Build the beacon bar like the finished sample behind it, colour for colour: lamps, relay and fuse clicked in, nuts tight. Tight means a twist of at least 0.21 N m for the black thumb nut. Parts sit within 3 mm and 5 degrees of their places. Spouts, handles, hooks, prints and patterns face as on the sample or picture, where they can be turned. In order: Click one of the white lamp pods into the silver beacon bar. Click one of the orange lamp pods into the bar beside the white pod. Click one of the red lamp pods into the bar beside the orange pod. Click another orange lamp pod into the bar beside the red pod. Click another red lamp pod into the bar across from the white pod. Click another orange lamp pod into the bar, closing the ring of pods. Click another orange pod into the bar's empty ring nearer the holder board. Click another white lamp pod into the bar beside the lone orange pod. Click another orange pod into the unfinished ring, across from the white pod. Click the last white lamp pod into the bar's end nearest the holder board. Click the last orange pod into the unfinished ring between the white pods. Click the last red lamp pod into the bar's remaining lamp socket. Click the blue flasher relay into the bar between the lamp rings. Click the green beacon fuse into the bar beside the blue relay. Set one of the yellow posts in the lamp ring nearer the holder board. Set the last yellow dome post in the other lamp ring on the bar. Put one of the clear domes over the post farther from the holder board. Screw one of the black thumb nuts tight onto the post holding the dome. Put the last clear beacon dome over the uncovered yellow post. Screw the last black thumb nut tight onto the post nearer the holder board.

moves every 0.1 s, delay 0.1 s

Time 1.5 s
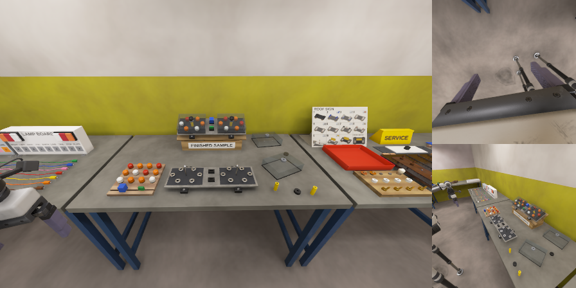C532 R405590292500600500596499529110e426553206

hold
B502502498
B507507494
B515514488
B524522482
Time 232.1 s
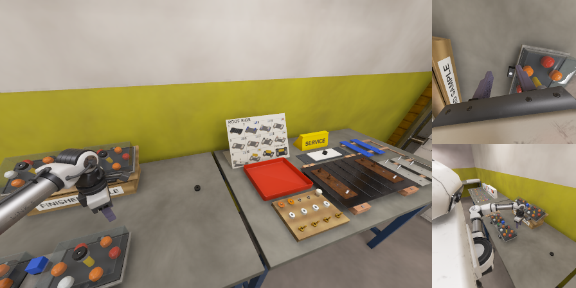C532 R414623330499600500566500425049e411567238

R545508533501480500500e500498537
R544508533501480500500e502497539
R544508533501480500500e505496543
R544508533500481499500e506497542
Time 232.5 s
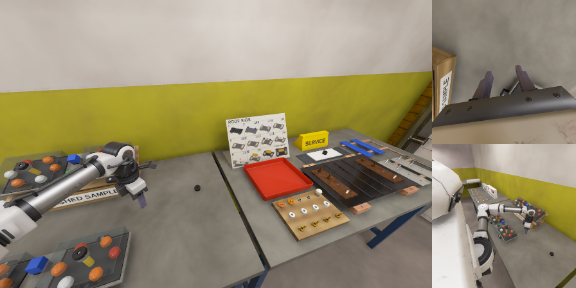C532 R432626343499600500584501446049e411565253

R545508533500481499500e508498543
R545508533501480500500e511498545
R545508533501480500500e514499546
R544509532500480500500e516500545
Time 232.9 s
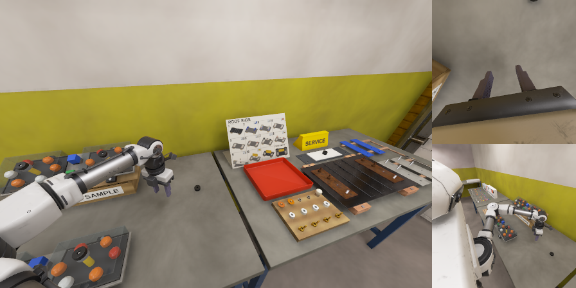C532 R451629356499600500596501470049e414564271

R544509533500480499500e519501545
R544510532501480500500e521502544
R543510531501481500500e523504542
R540511529501482500500e523505538
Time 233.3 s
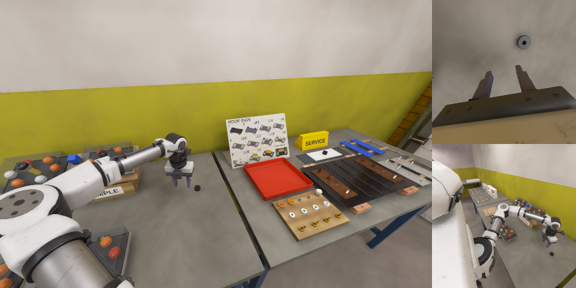C532 R468633369500600500600500498049e422564290

R531511523500486499500e519505529
R520510515500491500500e513504519
R510506507501496500500
R504502503501498500500
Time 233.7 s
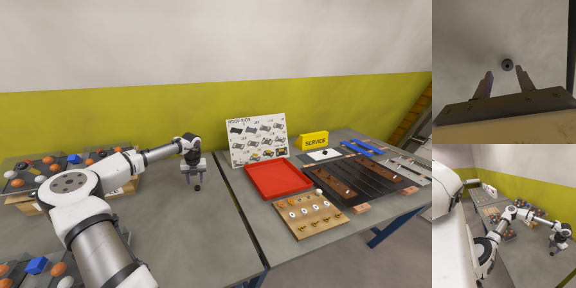C532 R480637378500600499599500515049e430566302

hold
hold
hold
R502505498
R503511496
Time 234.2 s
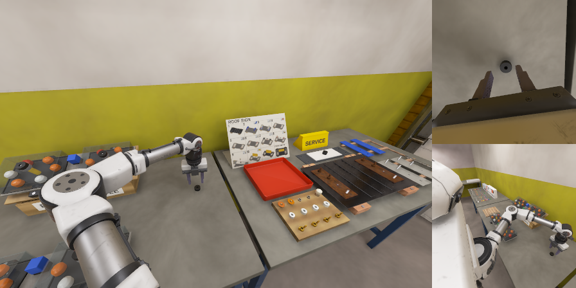C532 R480637378500600500599500516049e430566303

R503518496
R501520499
R500518500
R500513500
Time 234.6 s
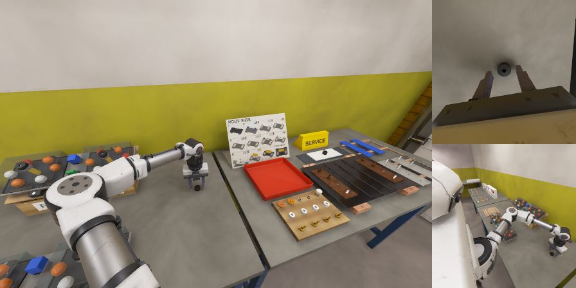C532 R481644377500600500599500516049e430569304

R500507500
hold
R500500500
R500500500500500500476
hold
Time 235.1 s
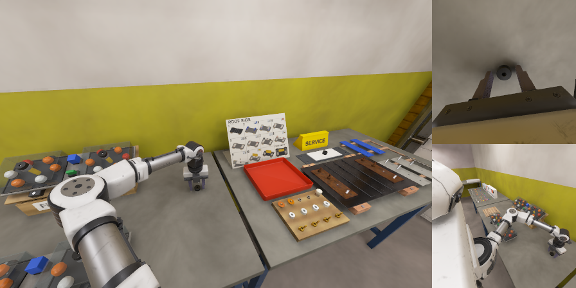C532 R481647377500600500599500516049e430572304

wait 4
R500500500500500500494
hold
hold
R498492498500499500500e499493497
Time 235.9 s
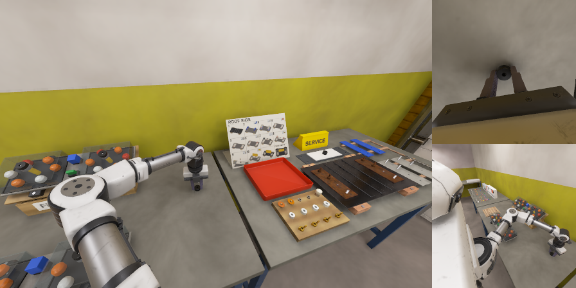C532 R481647377500600500599500516029e430572304

R494483495500496500500e497488493
R483476488500490500500e490483482
R472476480500485500500e484483472
R462478474500482500500e480483463
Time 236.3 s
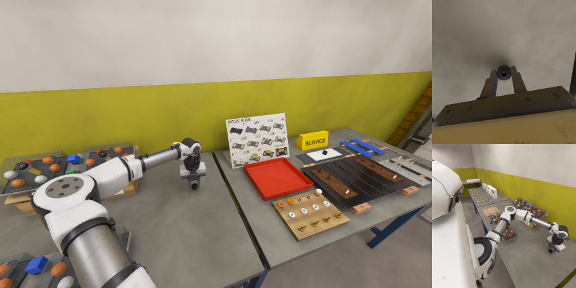C532 R477640374500600500597500525029e428568301

R458482470500482500500e479485457
R457486469499481500500e481487456
R456488469499481500500e483489456
R456490468499481500500e485490454
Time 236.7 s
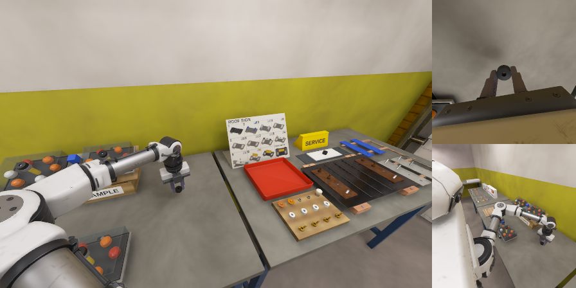C532 R460633362500600500587500549029e420561284

R455490468500481500500e488490454
R455491468500480500500e491491455
R456492469500480500500e490502456
R456493468500481500500e490511457
